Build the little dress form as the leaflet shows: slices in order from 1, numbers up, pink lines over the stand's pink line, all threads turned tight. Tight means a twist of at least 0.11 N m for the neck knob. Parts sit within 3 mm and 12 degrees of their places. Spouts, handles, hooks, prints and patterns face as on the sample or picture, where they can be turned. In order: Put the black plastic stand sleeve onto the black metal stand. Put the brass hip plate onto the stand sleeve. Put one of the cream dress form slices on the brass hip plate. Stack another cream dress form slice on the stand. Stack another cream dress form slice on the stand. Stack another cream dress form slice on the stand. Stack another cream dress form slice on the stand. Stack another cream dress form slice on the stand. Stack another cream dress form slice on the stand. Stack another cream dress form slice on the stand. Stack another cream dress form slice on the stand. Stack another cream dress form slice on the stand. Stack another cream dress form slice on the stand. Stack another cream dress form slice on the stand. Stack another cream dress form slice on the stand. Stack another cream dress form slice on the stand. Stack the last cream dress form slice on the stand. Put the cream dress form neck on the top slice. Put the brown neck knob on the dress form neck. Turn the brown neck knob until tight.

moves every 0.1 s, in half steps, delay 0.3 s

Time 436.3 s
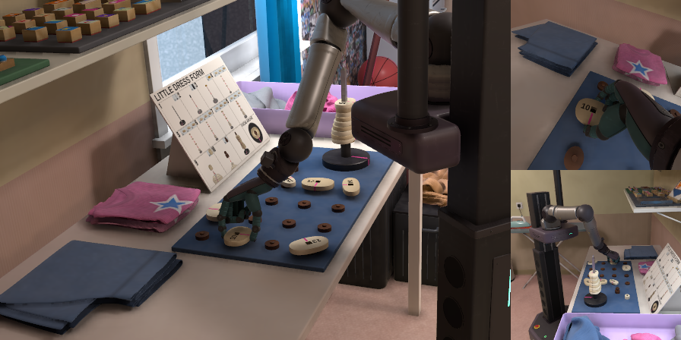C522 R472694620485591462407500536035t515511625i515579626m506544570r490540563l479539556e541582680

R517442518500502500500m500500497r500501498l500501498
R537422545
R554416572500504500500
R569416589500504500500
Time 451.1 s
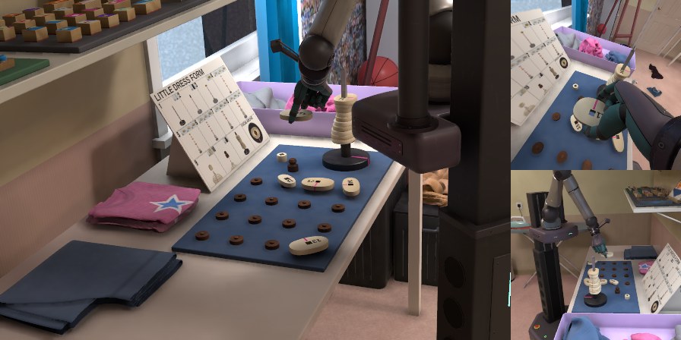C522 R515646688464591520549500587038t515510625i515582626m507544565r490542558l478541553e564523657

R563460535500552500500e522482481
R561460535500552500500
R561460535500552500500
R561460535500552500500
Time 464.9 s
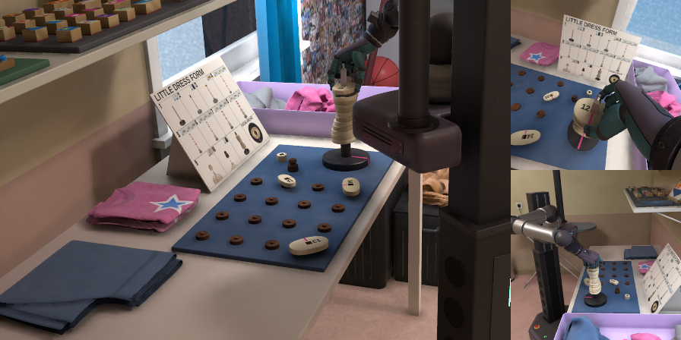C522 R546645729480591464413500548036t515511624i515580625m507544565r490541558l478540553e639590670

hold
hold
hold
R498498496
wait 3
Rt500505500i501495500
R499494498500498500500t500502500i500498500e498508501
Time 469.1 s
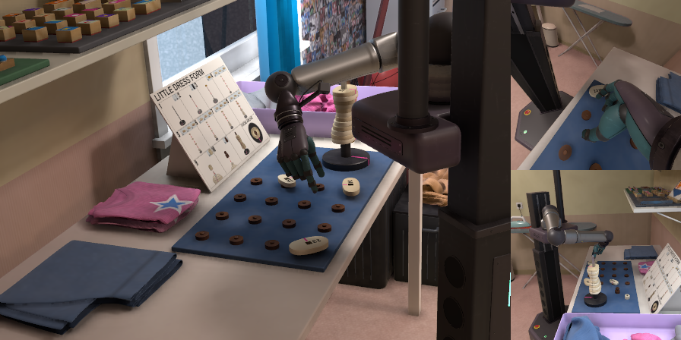C522 R518673631540591492481500402050t514503624i515591625m507543574r490540566l478539559e579611688

R473552396501450502500e365536453
R477546409499456503500
R481536427499466503500
R489522454498478501500
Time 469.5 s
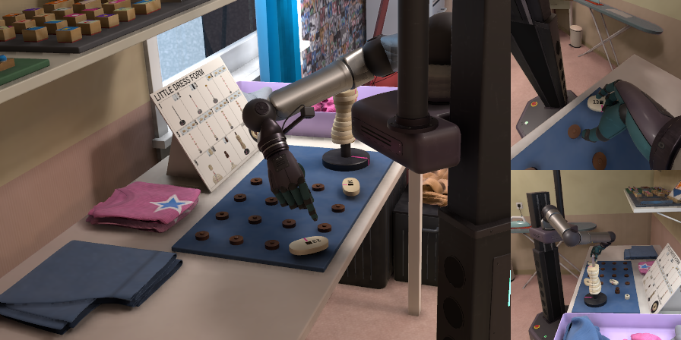C522 R513681614541591504509500400050t514503624i515591625m507543574r490540566l478539559e556617682

hold
R500504491500496500500
hold
hold
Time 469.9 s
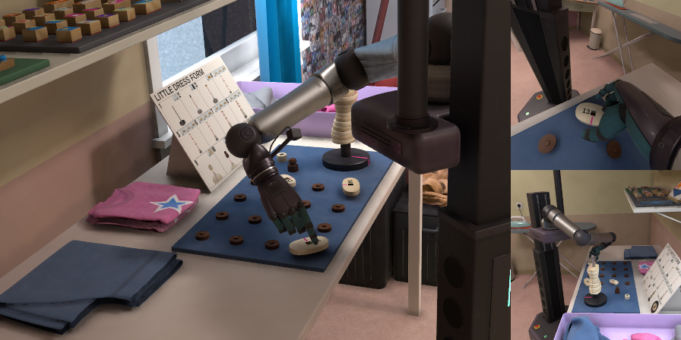C522 R510687603540591511527500404050t514503624i515591625m507543574r490540566l478539559e545620676

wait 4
R504498500
hold
hold
hold
R502518499t501505500i500495500
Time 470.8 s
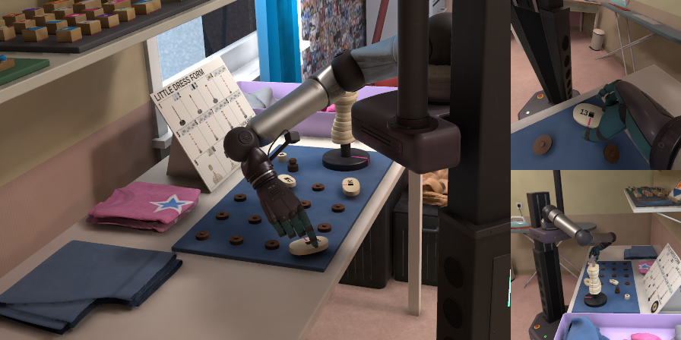C522 R510688603540591511528500404050t514503624i515591625m507543574r490540566l478539559e544620676

R504534498
R504540498t500505500i500495500
R504532498t500504500i500495500e503520492
R502520499t500504500i500495500
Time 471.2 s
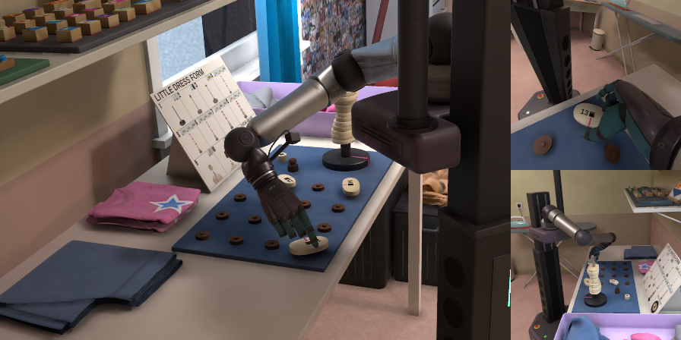C522 R510690603540591511528500404044t515506624i515587625m507543574r490540566l478539559e544620676

Rt500504500i500495500
Rt500504500i500495500
Rt500504500i500495500
Rt500503500i500495500
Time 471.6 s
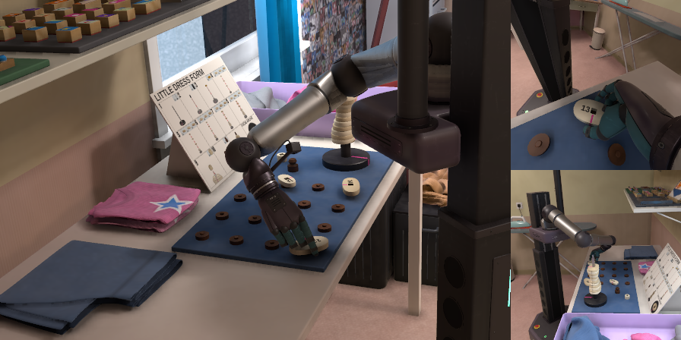C522 R510694603540591511528500404036t515511624i515581625m507543574r490540566l478539559e545623675

Rt500499500i500499500
Rt500504500i500495500m500500499r500500499l501500499
Rt501506499i501494499m500500497r500500497l501500497
Rt501507499i501493499
Ri501492499m500500497r500500497l500500497
R503484501500502500500t500507500m500500497r500500497
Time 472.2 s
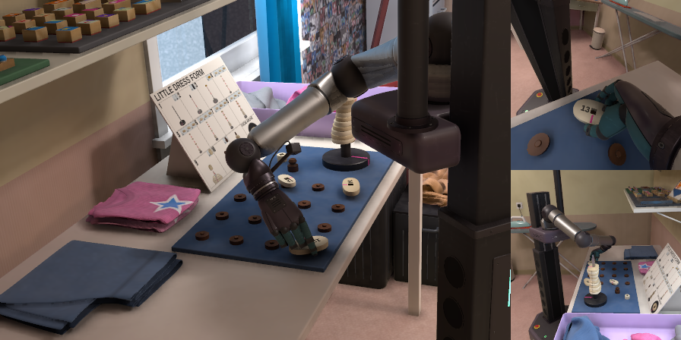C522 R510694603540591511528500404032t515514624i515577625m507543573r490540564l479539558e545623675

R504460503500506500500m500500497r500500497l500500498
R508432512500518500500m500500497r500501498l500501498
R513414527500532500500e564462543
R522408547500544500500i500493499m500500497r499501499l500501499e596460550
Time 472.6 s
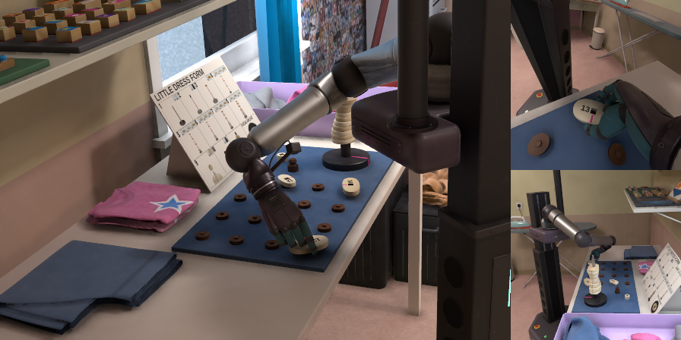C522 R510692603540591511527500404031t515514624i515576625m507543569r490540561l479539555e545622676

R530412568500550500500e623462550
R537422582500552500500m500501499r500501499e638460544
R543434590500552500500e646464533
R544442594500552500500e650464522
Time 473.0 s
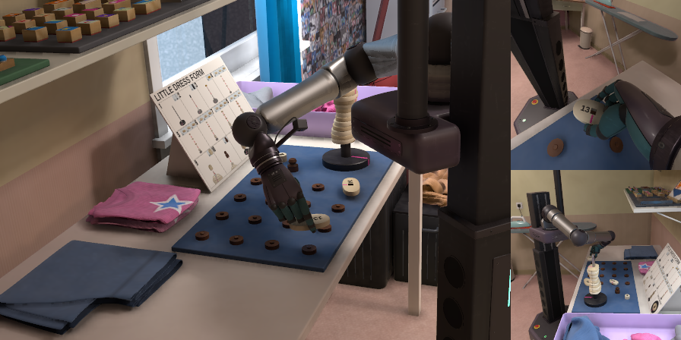C522 R512679609541591503507500400031t515514625i515576625m507544566r490541559l478541553e558616683

R546446598500552500500e651466511
R547448600502552499500e646464500
R547448600500552500500e641466489
R547448600500552500500e635464481
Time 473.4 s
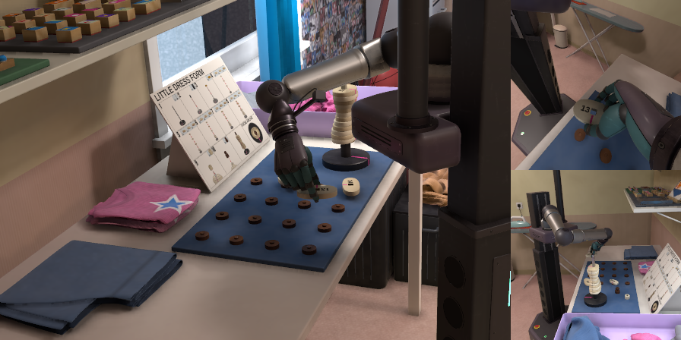C522 R518669623540591491478500402032t515513625i515576625m507544566r490542559l478541553e582610688

R547450600500552500500e629468473
R547450600501552497500e620466468
R547450600499552498500e608472462
R547448600500552500500e604470458
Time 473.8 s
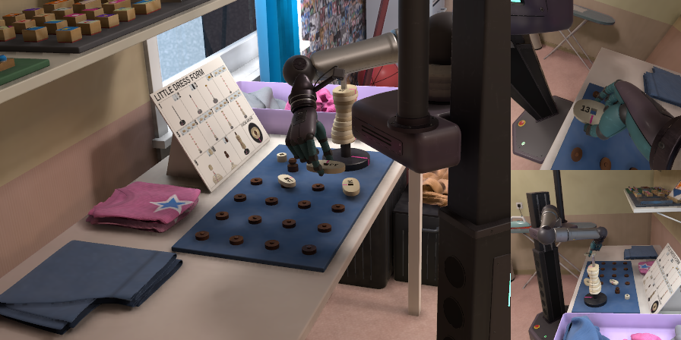C522 R525660639535592480451500413032t515513625i515576625m507544566r490542559l478541553e604604687

R546448598500552500500e594474456
R547448600502552499500
R548450597502552499500
R548450597500552500500
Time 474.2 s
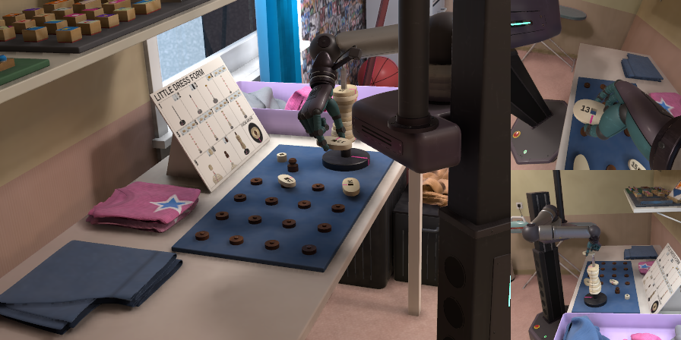C522 R532652655528591470428500431032t515513625i515576625m507544566r490542559l478541553e622599680

R548450597500552500500e563476455
R548448597500552500500
R548450597500552500500
R548450597500552500500
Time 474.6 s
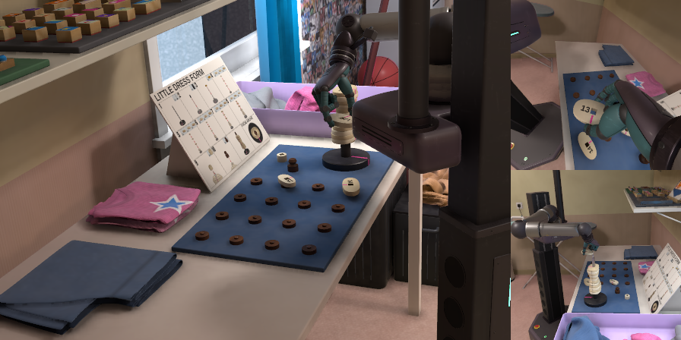C522 R538644671518591464411500454032t515513625i515576625m507544566r490542559l478541553e634595673

R547450595500552500500e536474468
R547448595502552499500e530474470
R547448595502552499500
R545448596500552500500
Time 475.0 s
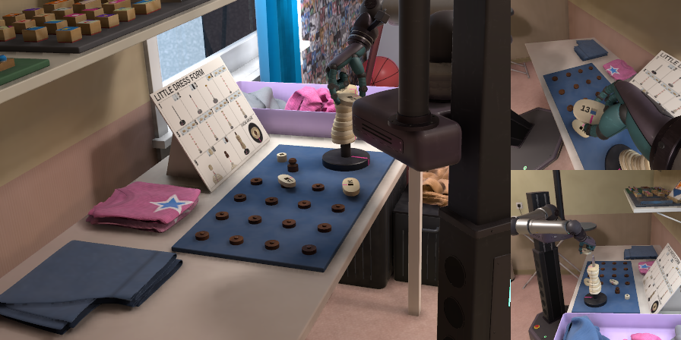C522 R545636687507591460402500482032t515513625i515576625m507544566r490542559l478541553e642590667

R545450596500552500500
R538452599500552500500
R530454601502552499500e502472495
R507462600500552500500e490474507
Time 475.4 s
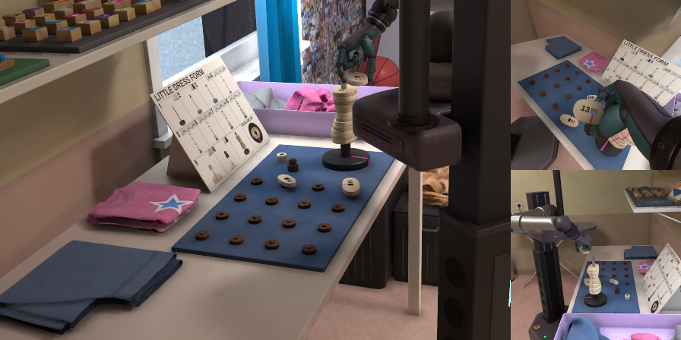C522 R552628703495591459401500511032t515513625i515576625m507544566r490542559l478541553e646586663

R482476597500552500500e478474519
R460492585500546500500e471478527
R455508568502538499500e473488526
R463514544502524499500t499507499
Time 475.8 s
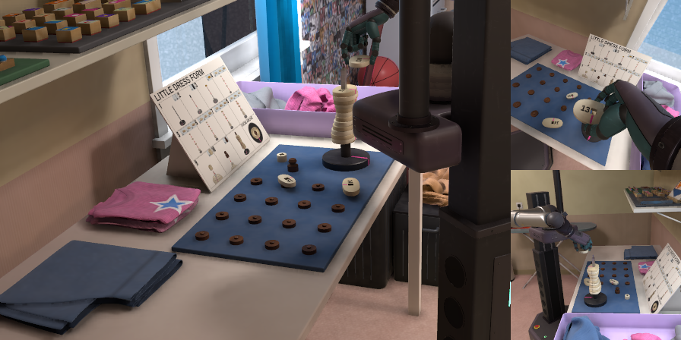C522 R554622719484591462408500539032t515513625i515576625m507544566r490542559l478541553e645581663

R477510522502514499500
R488504508
hold
hold
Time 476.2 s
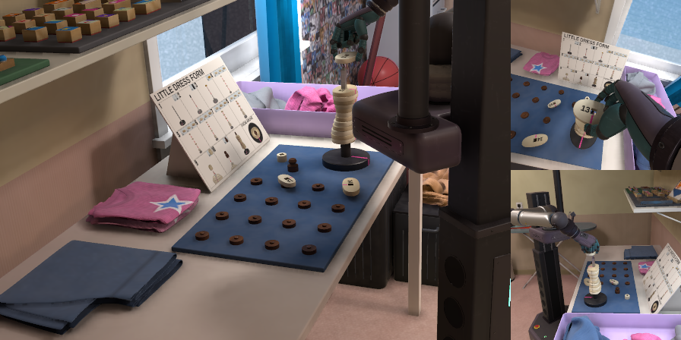C522 R547624729478591465415500553032t514513624i515576625m507544566r490542559l478541553e641580667

hold
hold
hold
R498498496
R497498495
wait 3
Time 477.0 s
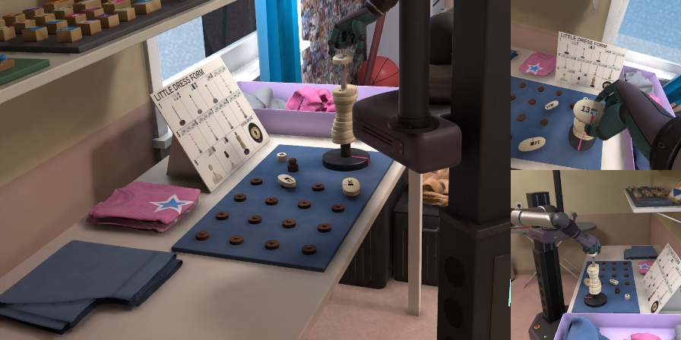C522 R546624729478591466416500554032t514513624i515576625m507544566r490542559l478541553e641579667

hold
R497512499
R495526498
R495538498
R496544497t501507500
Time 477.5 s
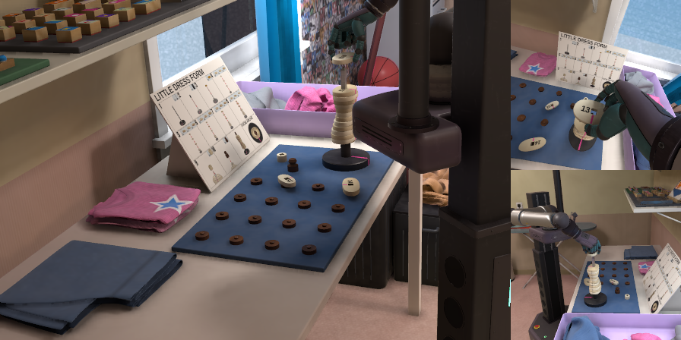C522 R546624729478591466416500554032t514513624i515576625m507544566r490542559l478541553e641579667

R499560498
R501572497e500544504
R501574497
R499562498
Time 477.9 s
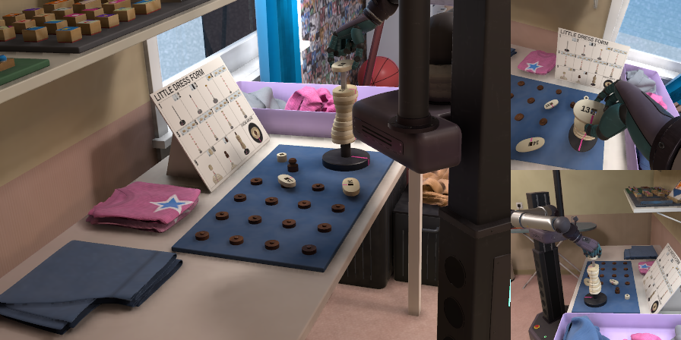C522 R546631729478591466416500554032t514513624i515576625m507544566r490542559l478541553e640582668

R499540498
hold
hold
hold
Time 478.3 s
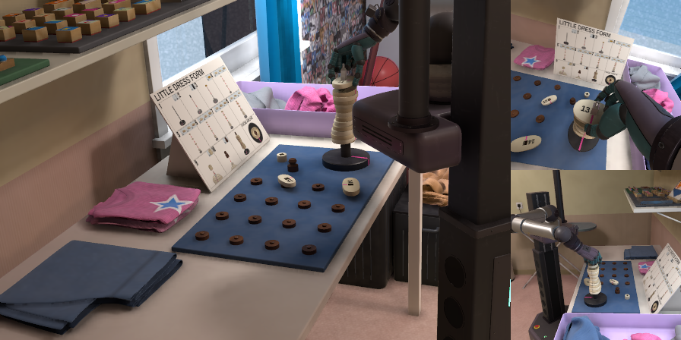C522 R546642729478591466416500554032t514513625i515576625m507544566r490542559l478541553e640589668

R500498496t501506500i501495500
R501492497t500502500i500498500
R502470499t500499500i500501500
R504444503t500496500i500503500
R505412497t500495500i500505500e504460494
R503396483t500493500i500509500m500499504r500499503l500500502
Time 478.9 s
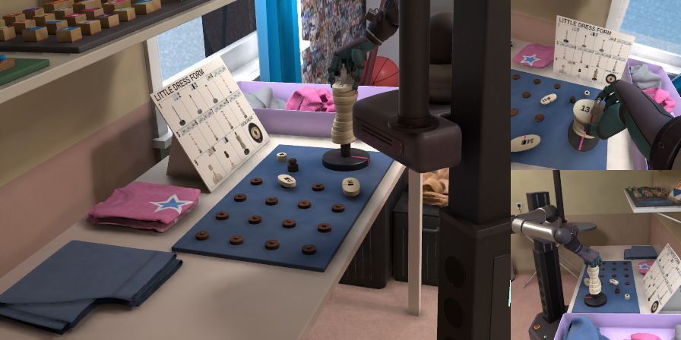C522 R546642729478591466416500554033t515513625i515577625m507544566r490542559l478541553e641588668

R495414447500494500500t500497500i500506500m500500506r500498503l500500503
R487450411500488500500m500500506r500498504l500500503
R481496385500482500500m500500504r500499503e532494465
R479532375500478500500l500500502e531514468
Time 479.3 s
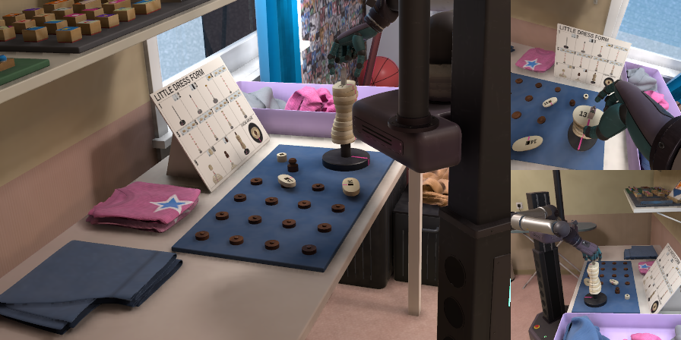C522 R547629728478591466416500554042t514507625i515585625m507544568r490541560l478541554e642581666

R481564379498476501500m500500502r500500502e527536474
R482588387498474501500r500501502l501498503e520546482
R486606400498474501500
R490616412500474500500l500499501
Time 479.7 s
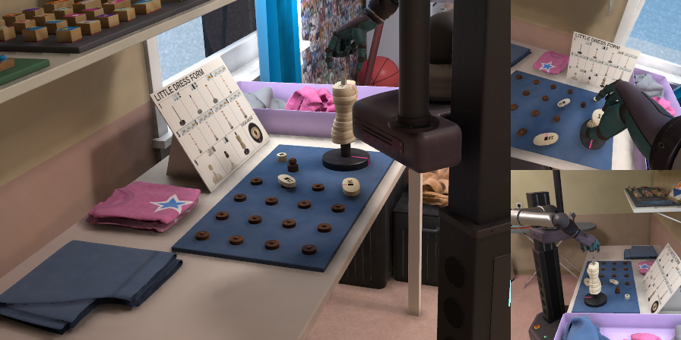C522 R544628711482592464411500546043t515507625i515586625m507544573r490539564l478541557e647581661

R493624424500476500500e503570496
R496630431500476500500e502580495
R497634437500476500500e495586498
R499634441500474500500l501500500
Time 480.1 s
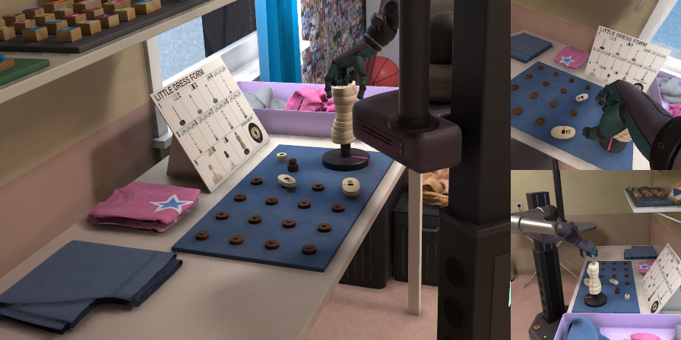C522 R543645695487591461406500533043t515507625i515586625m507544574r490540566l479539560e649590660

R500636443500474500500
R499632445500476500500e483572501
R500616453502480499500e484566499
R499594461502484499500
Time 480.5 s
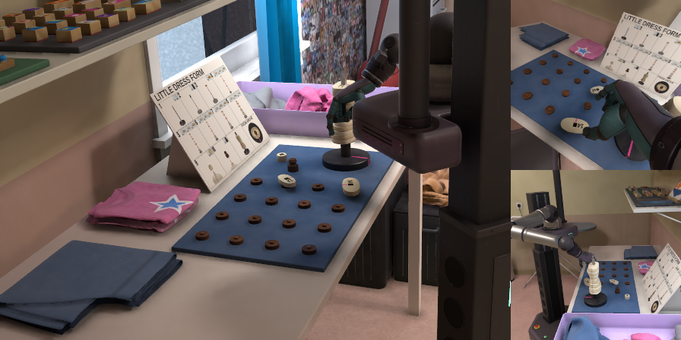C522 R543667686492591460402500520043t515507625i515586625m507544574r490540566l479539560e648603659

R500560476502488499500
hold
hold
R500502496500500500500
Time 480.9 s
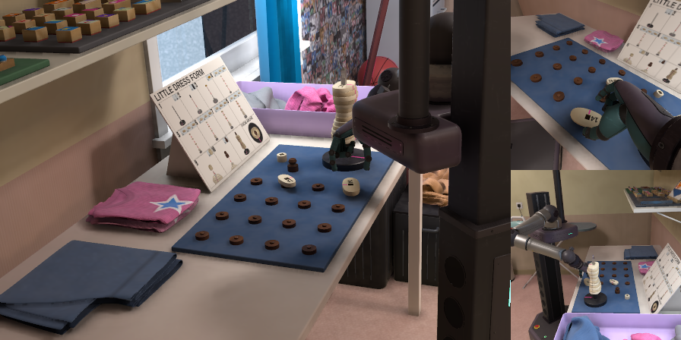C522 R543685679497591459400500509043t515507625i515586625m507544574r490540566l479539560e645612659

hold
hold
R502516499t500503500i500495500
R500532500
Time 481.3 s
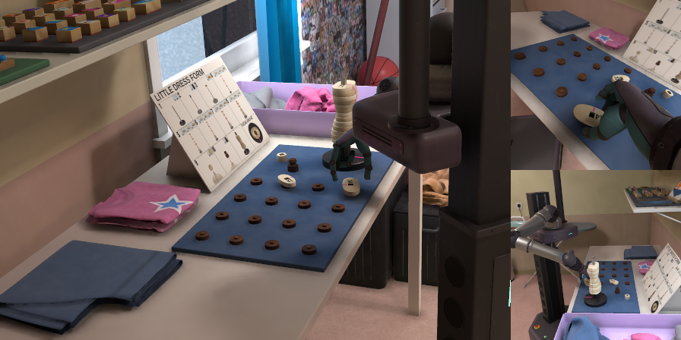C522 R543687678498591459400500507043t515507625i515586625m507544574r490540566l479539560e645613659

R500540500t500503500i500495500
R499532498t500503500i500495500
R501520497t500503500i500495500
R501510497t500503500i500495500
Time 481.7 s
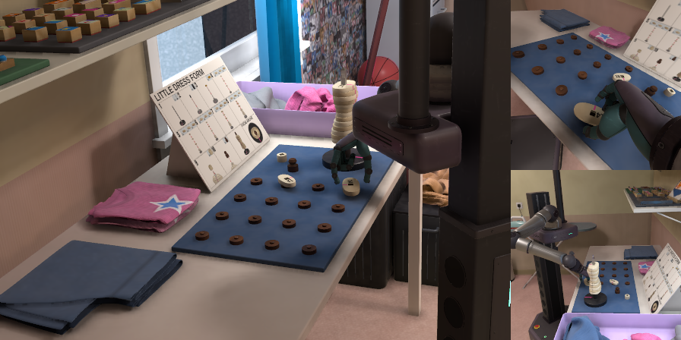C522 R543691678497591459400500507038t515510625i515581625m507544574r490540566l479539560e644615659

Rt500503500i500495500
Rt500504500i500494500
Rt500504500i500499500
Rt500505500
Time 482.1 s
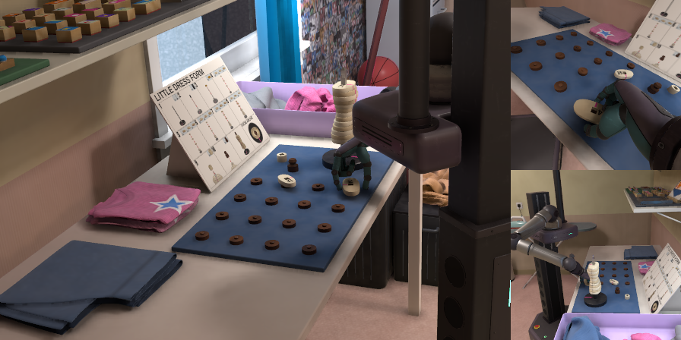C522 R543694678497591459400500507031t514513625i515575626m507544574r490540566l479539560e644616659

Rt500505500
Rt500505500
Rt500502500
Rt501504499i501494499m500500499
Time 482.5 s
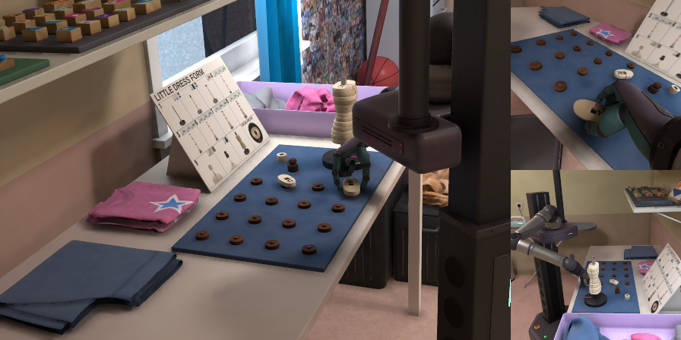C522 R543694678497591459400500507025t515519625i515575626m507544574r490540566l479539560e644616659

R499498498t501506499i501491499m500500497r500500497l500500498
Rl500500497e495470518
Rt500506499m500500497r500500497e492446530
Rt500507499m500500497r500500497l501500497e487430539
R500494500m500500497e488434535
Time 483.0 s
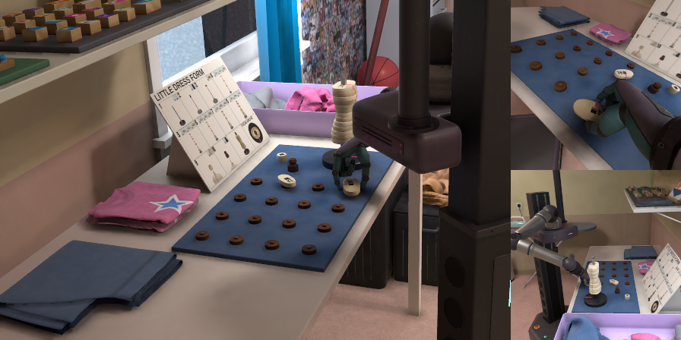C522 R543694678497591459400500507024t515520625i515573626m507544572r490540563l479539558e644616660

R500478500500506500500m500500497r500501497l500501498e495438522
R501458502500512500500
R503448505500526500500m500500497l500501499
R504448509500538500500r499501499l500501499
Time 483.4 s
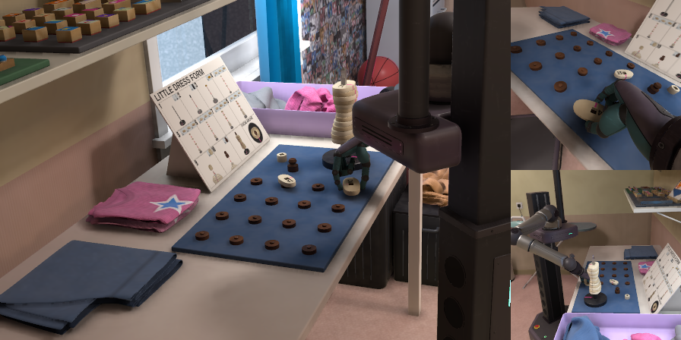C522 R543693678497591459400500508024t515520625i515573626m507544568r491540560l479539555e642605665

R505452511500548500500
R506454513501550502500
R506454513501552502500
R505454515500552500500
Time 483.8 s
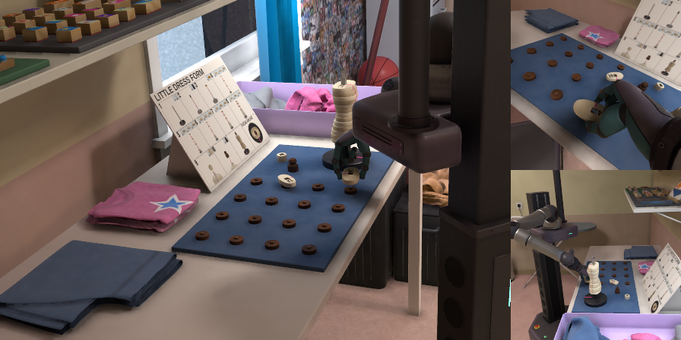C522 R543685679490591460403501525024t515520625i515573626m507544565r490542559l478541553e645595664

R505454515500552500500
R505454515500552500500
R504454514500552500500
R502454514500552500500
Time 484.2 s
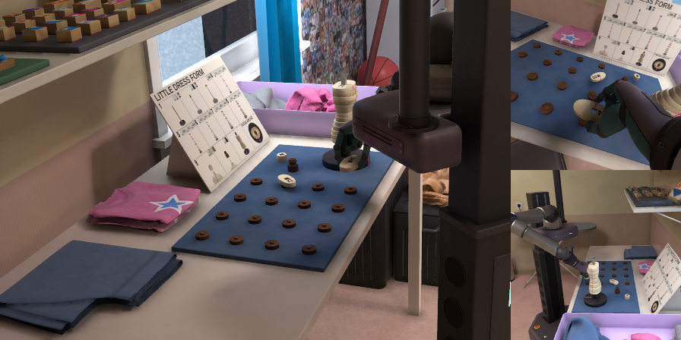C522 R544678682479591465414500551024t515520625i515573626m507544565r490542559l478541553e646581662

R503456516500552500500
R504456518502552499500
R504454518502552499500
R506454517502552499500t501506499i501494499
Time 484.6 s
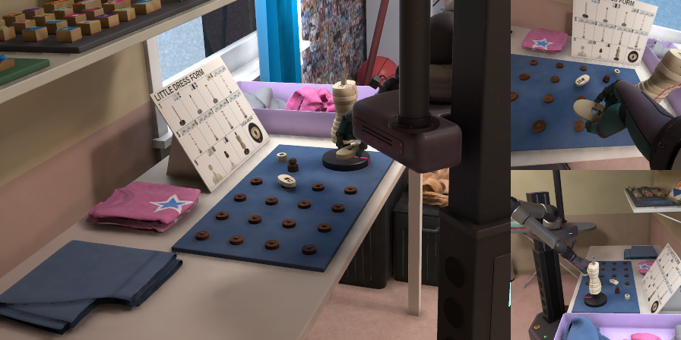C522 R544671685470591472432501574024t515520625i515573626m507544565r490542559l478541553e636559665

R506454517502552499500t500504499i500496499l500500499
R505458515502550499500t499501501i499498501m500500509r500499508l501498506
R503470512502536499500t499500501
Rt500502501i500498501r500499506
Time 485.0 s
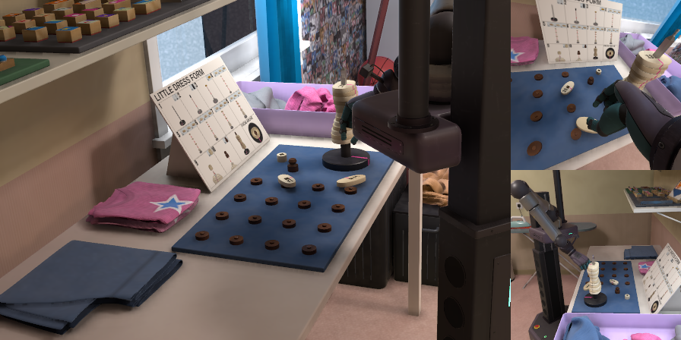C522 R544664688463591482456501590011t516528623i516564624m507544565r490542558l478541553e620542665

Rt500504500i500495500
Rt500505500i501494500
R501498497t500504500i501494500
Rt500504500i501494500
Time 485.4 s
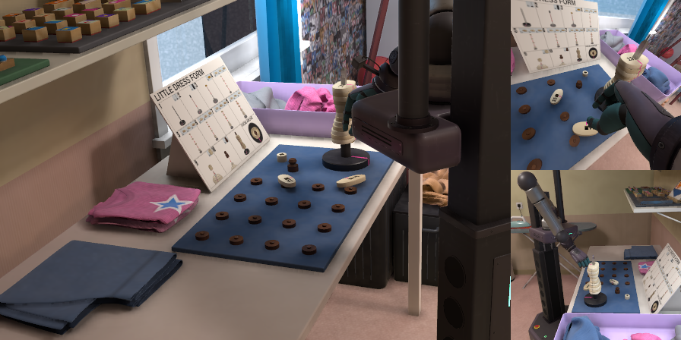C522 R544660690461592488471500596008t515530624i515562626m507544574r490540566l479539559e612535664

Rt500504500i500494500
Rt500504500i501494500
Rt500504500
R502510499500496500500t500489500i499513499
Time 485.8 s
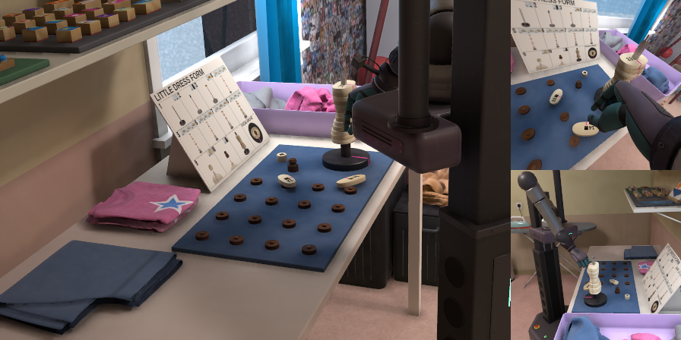C522 R544660690461592488471500596000t515535624i516555626m507544574r490540566l479539559e612535664

R502528499501488502500t500476500i498529500
R504552498499478503500t500475500i498528500
R504576498498468505500i499518500
R505594496498462505500
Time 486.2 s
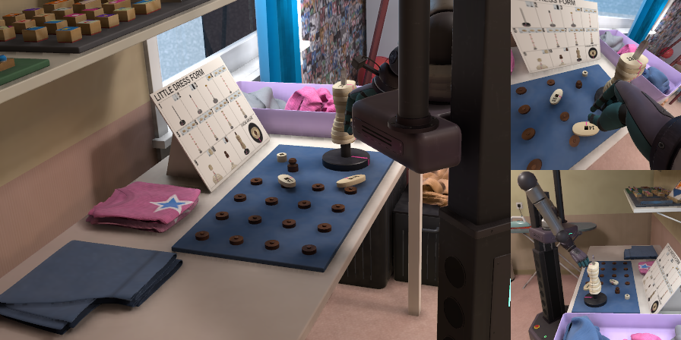C522 R544662690462591487469500595013t515526625i516565626m507544574r490540566l479539559e613537665

R505604496496458506500t500498500
R505598496498460505500i500501499
R503582496498466505500
R504556498499476503500
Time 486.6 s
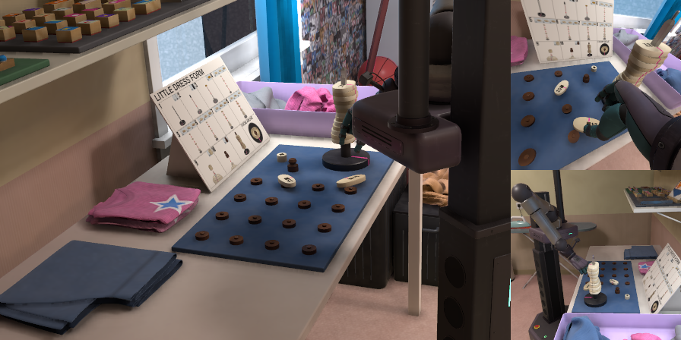C522 R545675690462590479451500587038t515511624i515582626m507544574r490540566l479539559e626555670

R502530499
R501512497
hold
R499500498
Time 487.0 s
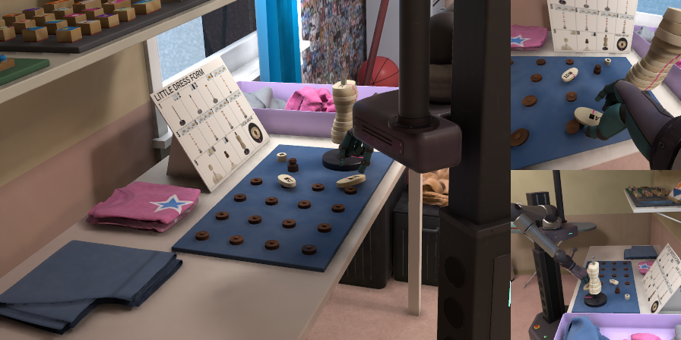C522 R545686689464589472438500579038t515510625i515583625m507544574r490540566l479539559e639575668

hold
R499502498
R497518499493500494500
R497536499486500489500
R496542500480500485500
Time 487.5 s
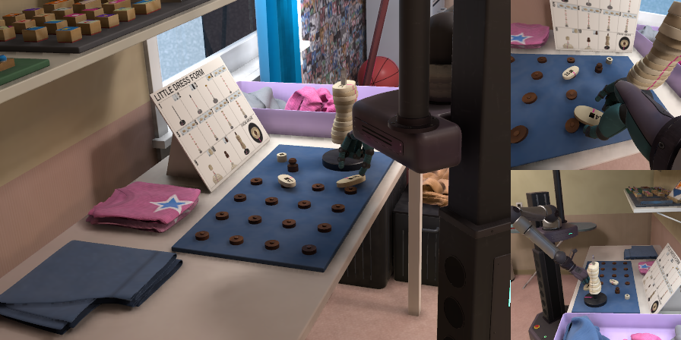C522 R545687689465589472438500578038t515510625i515583625m507544574r490540566l479539559e639576668

R496538500479500483500
R498524501485500487500
hold
hold
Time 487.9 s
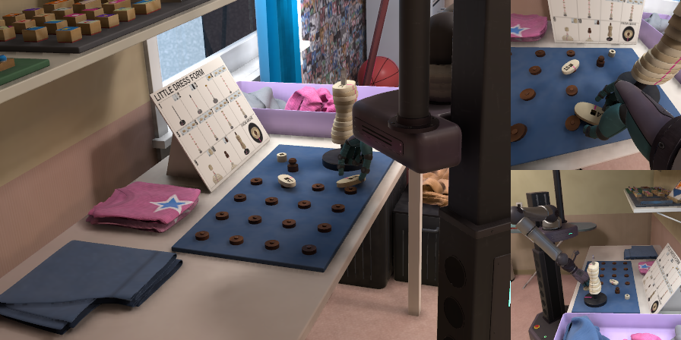C522 R545693689471588464438511578038t515510625i515583625m507544574r490540566l479539559e633577673

R501500497499500498500
hold
Ri500500501
Rt500505500i500494501
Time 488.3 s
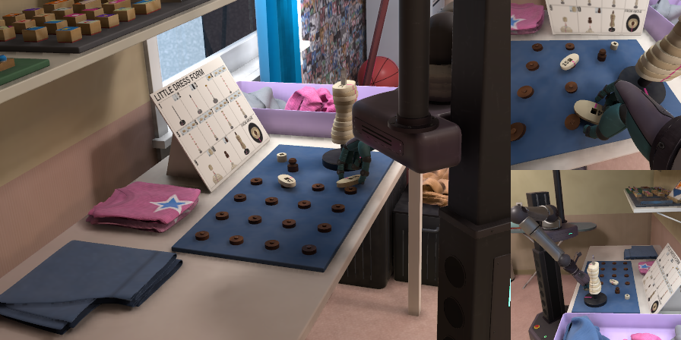C522 R545694689473588461439516577038t515510625i515583625m507544574r490540566l479539559e630576675

Ri500495500
hold
Rt500504500i500495500
Ri500495500
